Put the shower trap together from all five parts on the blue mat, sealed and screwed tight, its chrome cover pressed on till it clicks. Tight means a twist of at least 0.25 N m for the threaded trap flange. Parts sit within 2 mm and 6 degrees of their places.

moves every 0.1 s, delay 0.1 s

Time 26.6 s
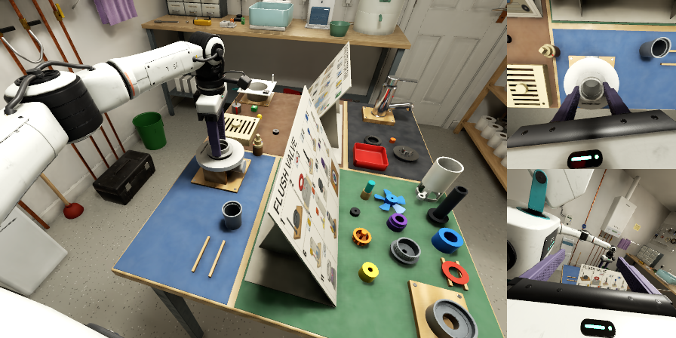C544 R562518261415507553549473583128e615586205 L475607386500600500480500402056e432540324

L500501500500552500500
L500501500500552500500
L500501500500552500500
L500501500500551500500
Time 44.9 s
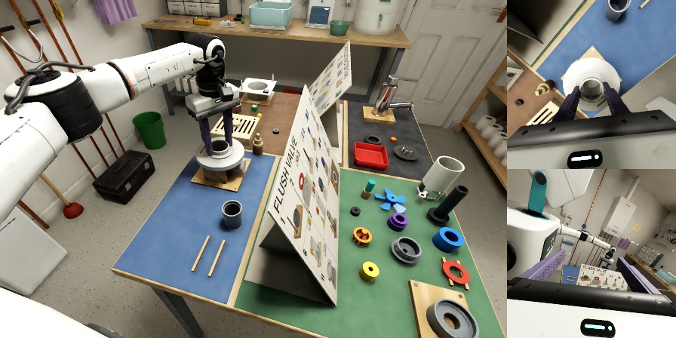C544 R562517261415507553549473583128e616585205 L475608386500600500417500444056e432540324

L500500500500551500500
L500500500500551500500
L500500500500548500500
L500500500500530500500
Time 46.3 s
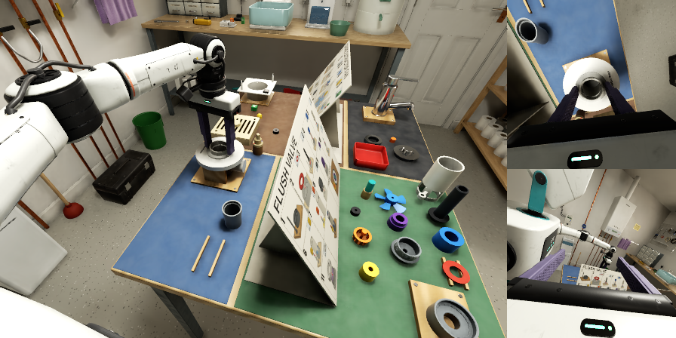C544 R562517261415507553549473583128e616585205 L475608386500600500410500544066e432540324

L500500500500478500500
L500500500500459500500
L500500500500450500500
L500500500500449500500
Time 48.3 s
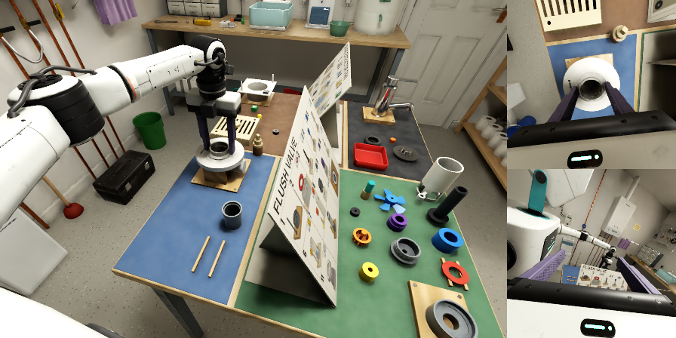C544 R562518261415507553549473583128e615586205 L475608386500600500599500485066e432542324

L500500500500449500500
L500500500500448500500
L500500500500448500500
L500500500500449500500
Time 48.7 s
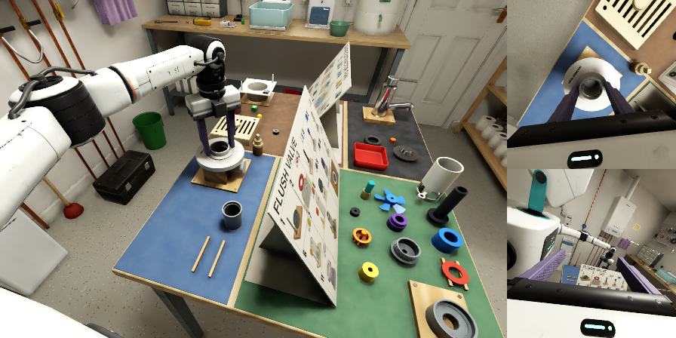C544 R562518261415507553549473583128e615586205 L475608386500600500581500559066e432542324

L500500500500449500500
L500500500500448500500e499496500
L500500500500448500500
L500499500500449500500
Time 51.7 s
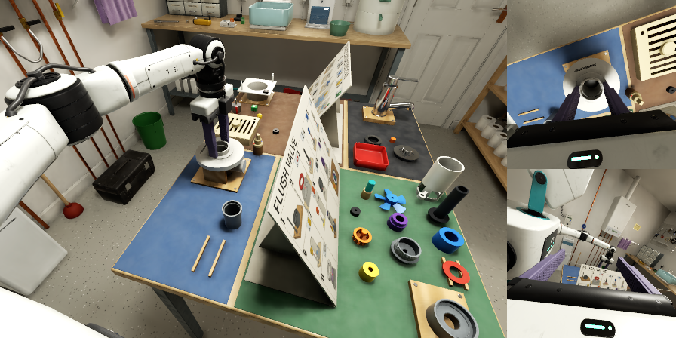C544 R562518260415507553549473583128e616585205 L475608386500600500557500582056e432541324

L500500500500548500500
L500500500500548500500
L500500500500546500500
L500500500500540500500
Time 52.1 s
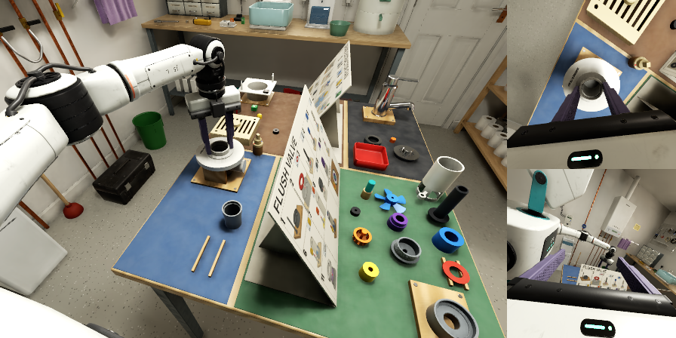C544 R562518260415507553549473583128e616585205 L475608386500600500595500532056e432541324

L500500500500532500500
L500500500500524500500
L500500500500518500500
L500500500500515500500
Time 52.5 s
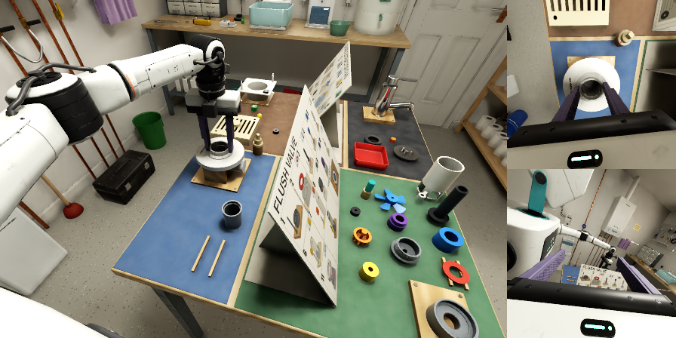C544 R562518260415507553549473583128e616585205 L475608386500600500599500483056e432541324

L500500500500513500500
L500500500500509500500
hold
hold
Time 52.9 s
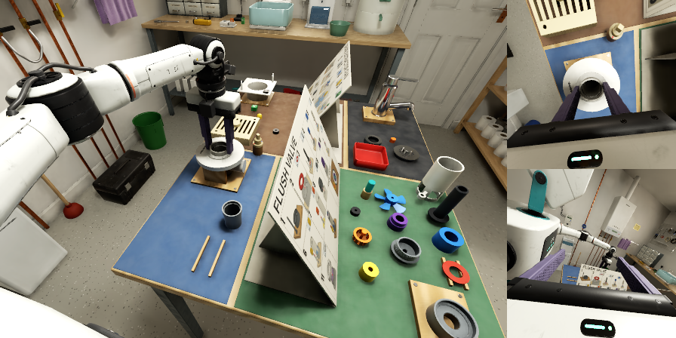C544 R562518261415507553549473583128e616585205 L475608386500600500595500467056e432541324

L500500500500503500514
hold
hold
hold
L500498499
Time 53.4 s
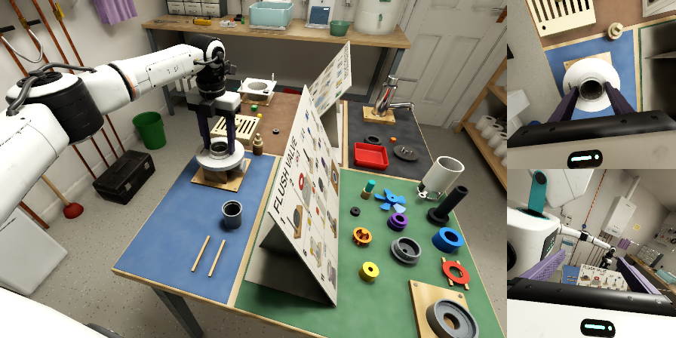C544 R562518261415507553549473583128e616585205 L475608386500600500594500466070e432541324

L500487497
L501477492501500500500
L506477480503501499500
L509484467505503498500
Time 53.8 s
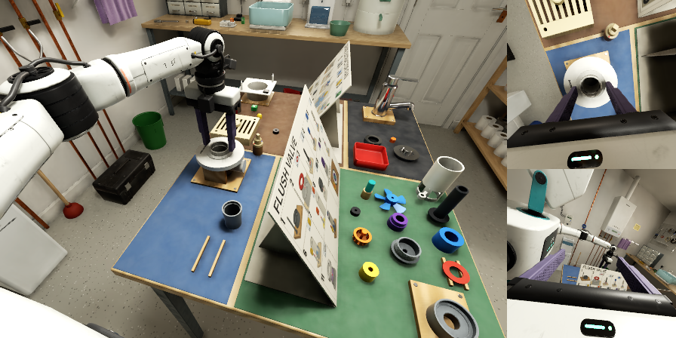C544 R562518260415507553549473583128e616585205 L475603384500600501594500465070e430539323

L510491460507505496500
L511496457510506494500
L513499455511507494500
L514500454511507494500
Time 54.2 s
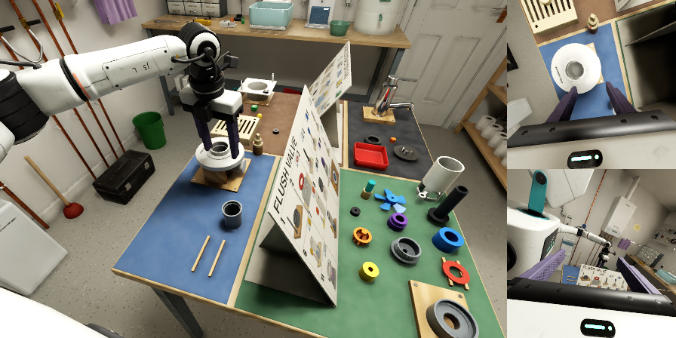C544 R562518260415507553549473583128e616585205 L479598368506599513591500459070e413538319

L514502455511507493500
L514506455510506493500
L511512462506504496500
L508519472502502499500
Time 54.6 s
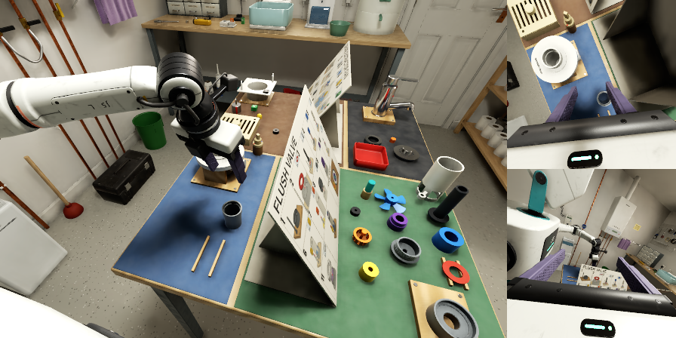C544 R562518260415507553549473583128e616585205 L485599349517594529586500450070e401540312

L504521484
L502518493e500504500
L500511499e500500500
L500504500
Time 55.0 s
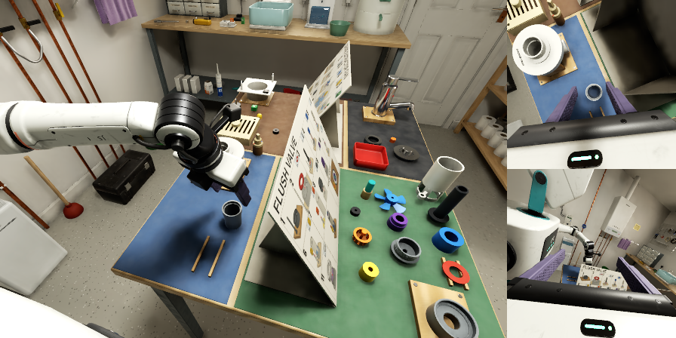C544 R562518261415507553549473583128e616585205 L488607340518593531586500448070e401543312

hold
hold
L500508499500500499496
L500517497
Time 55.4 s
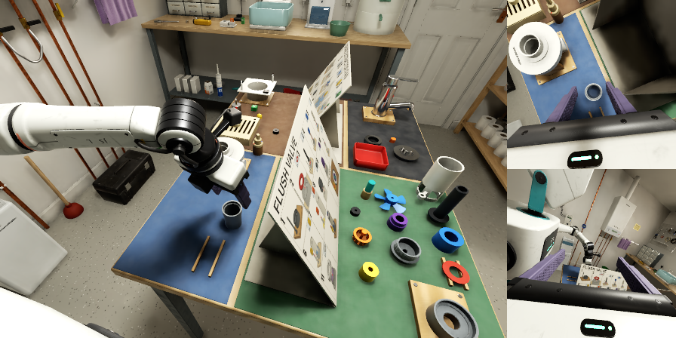C544 R562518261415507553549473583128e616585205 L488608340519593531586500448070e400544312

L500518497
L501514498
L500508499
L500503500
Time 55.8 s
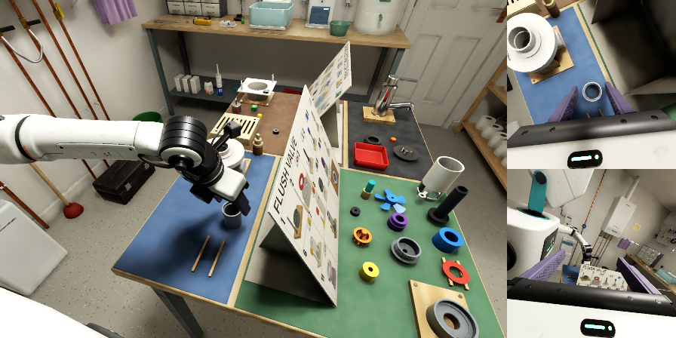C544 R562518261415507553549473583128e616585205 L488615339519593531586500448066e400546311

hold
L500500500
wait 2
L500500500500500500460
L500500500500500500460
L500500500500500500460
hold
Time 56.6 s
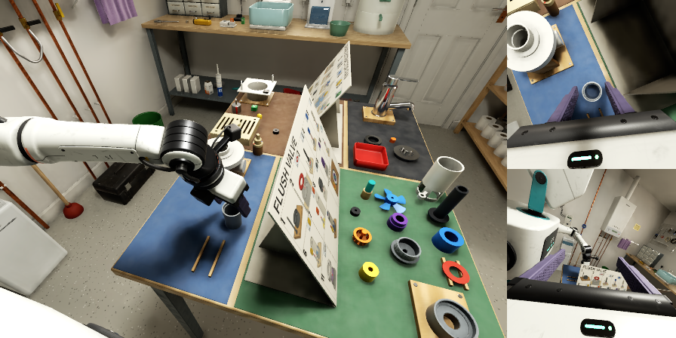C544 R562518261415507553549473583128e616585205 L488615339519593531586500448066e400547311

L500500500500500500460
L500500500500500500460
L500500500500500500490
L500500500500500500490
L500500500500500500490
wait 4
L500486500
L500470500
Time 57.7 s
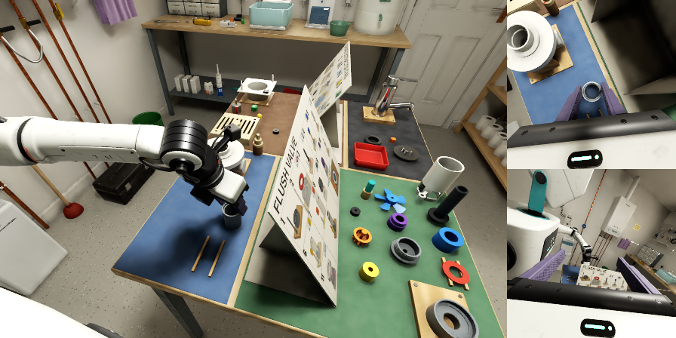C544 R562518261415507553549473583128e616585205 L488615339519593531586500448047e400547311

L500457501
L499452504
L497452512
Re500501500 L494457523500499501500e502481502
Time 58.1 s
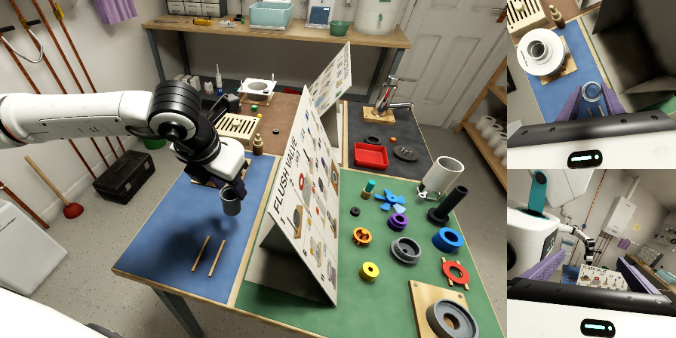C544 R562518261415507553549473583128e616585205 L487596341519593531586499448047e400539312

L491468535500495500500e504485502
L489480545500491500500e505491503
L488490550500490500500
L487495552501490500500
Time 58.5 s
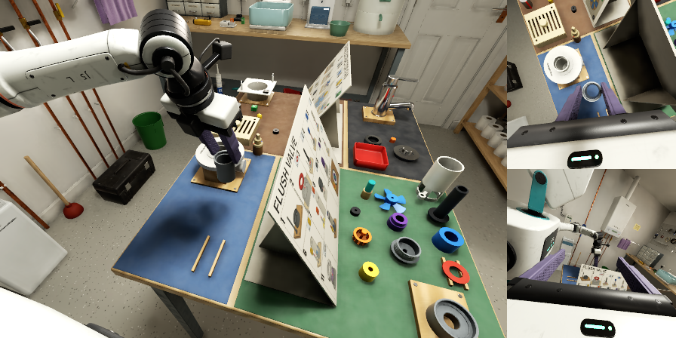C544 R562518260415507553549473583128e616585205 L484584354517593531589499454047e401534313

L487498552501490500500
L487500550501490500500
L488503545502491500500
L490506537502492501500
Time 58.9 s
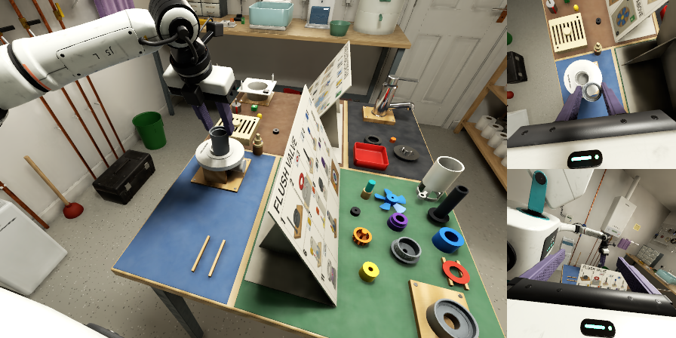C544 R562517261415507553549473583128e616585205 L478582376512594533595499468047e407534316

L494510524501494501500
L497512512501496500500
L498509504501498500500
hold
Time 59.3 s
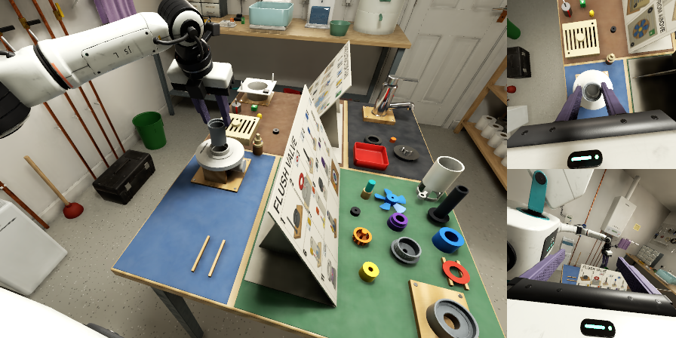C544 R562518260415507553549473583128e616585205 L475586387509593535597500477047e411535318

hold
hold
L500508500
L500517500
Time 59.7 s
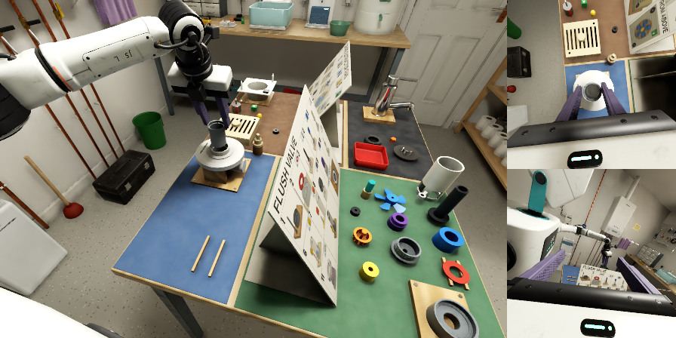C544 R562517261415507553549473583128e616585205 L475588388508593535597500477047e411536318

L500521500
L501520501
L500521500
L500521500
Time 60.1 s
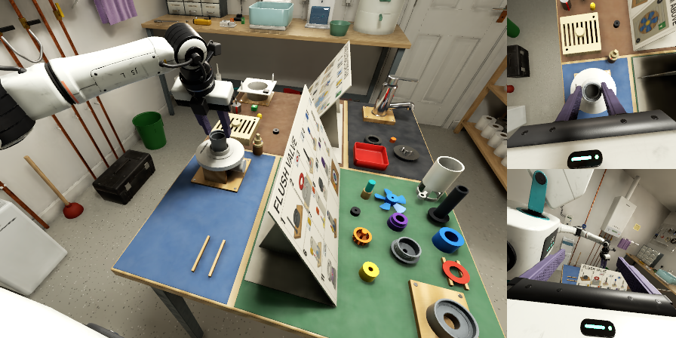C544 R562517261415507553549473583128e616585205 L475596388508593535597500477047e411539318

L500519500
L500515500
L500509500
L500503500
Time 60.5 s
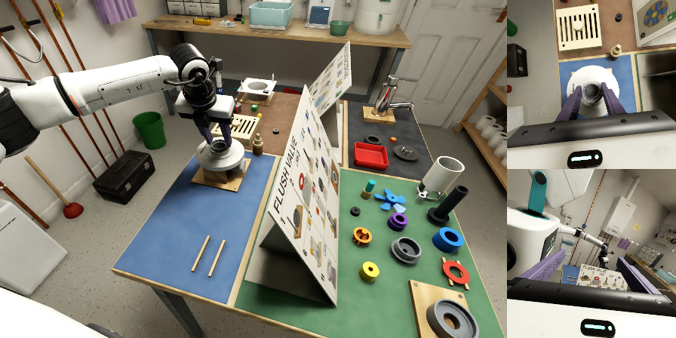C544 R562517260415507553549473583128e616585205 L475604388508593535597500477047e411542317

hold
hold
L500500500500500500511
hold
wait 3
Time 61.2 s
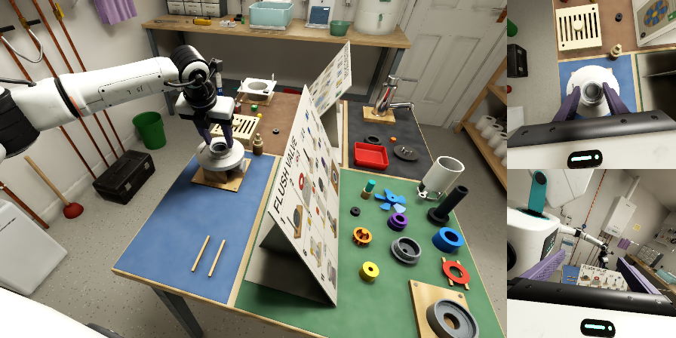C544 R562517261415507553549473583128e616585205 L475604388508593535597500477058e411542317

hold
L500492500
L500478500
L500463500
Re500499500 L500453500e502479501
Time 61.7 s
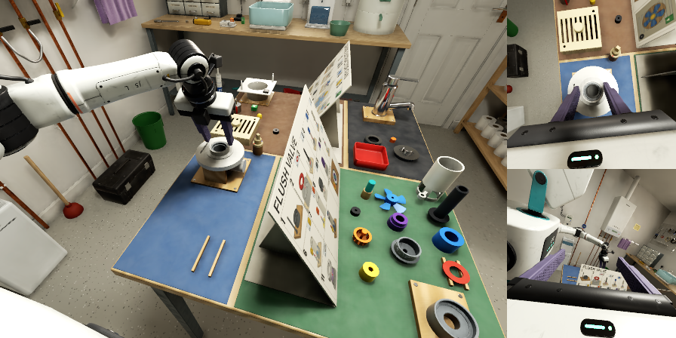C544 R562517261415507553549473583128e616585205 L475598388508593535597500477058e411539318

L500447500
L500446500
L502446499
L503447498
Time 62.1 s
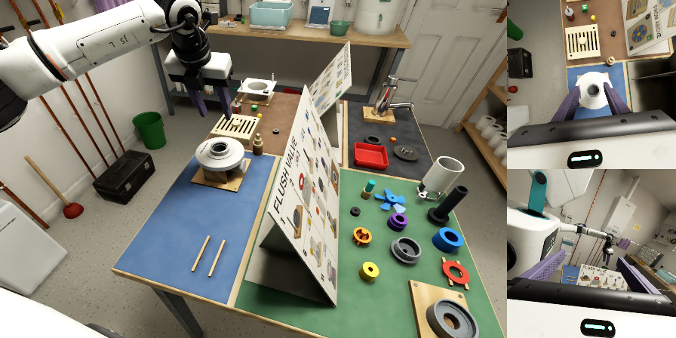C544 R562518261415507553549473583128e616585205 L475575388509593535597500477058e413529318

L511451493
L522458485
L533470478
L540484474500499500500
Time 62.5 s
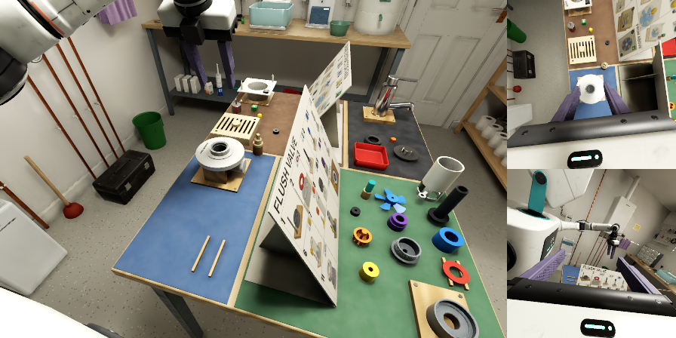C544 R562518261415507553549473583128e616585205 L480556384509593535597500477058e419523319

L544494472
L545499471
L546500471500500500500
L546500470
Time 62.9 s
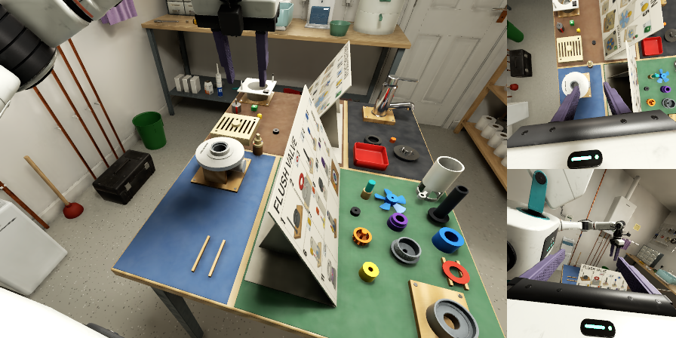C544 R562518261415507553549473583128e616585205 L499552373508593535598500478058e430519321

L545501470
L545501470500500500500e534491498
L545500471
L545499471
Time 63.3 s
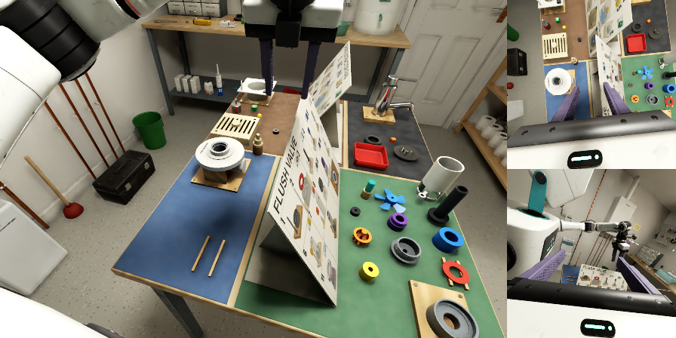C544 R562518261415507553549473583128e616585205 L519552359508593536598500478058e445516322

L545500470500499499500
L545500470
L545500471
L545500471
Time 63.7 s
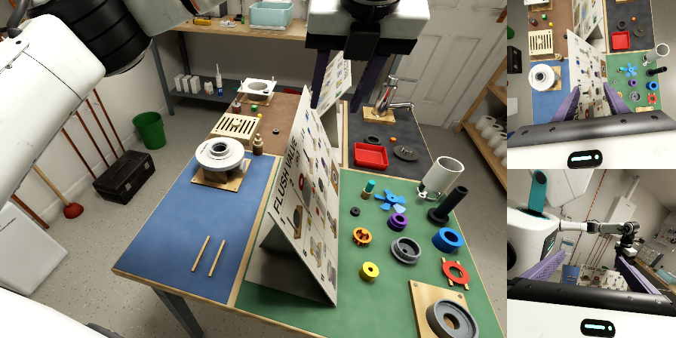C544 R562518261415507553549473583128e616585205 L541552345508593536598500480058e467512316

L544504471
L543512472
L537524476501500500500
L527537483
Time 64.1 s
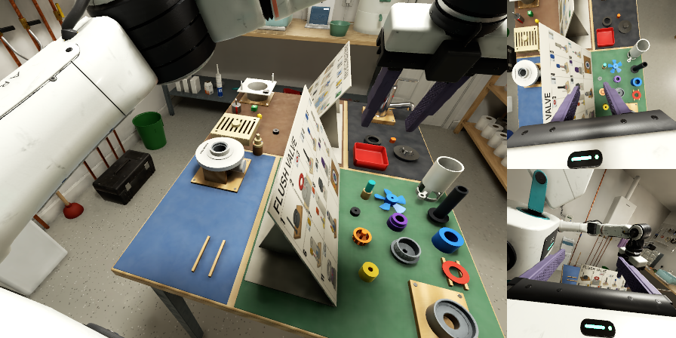C544 R562518261415507553549473583128e616585205 L560556333507593536598500480058e484513308

L516547490500500499500
L506552496
L501554499
L500554500500500500500
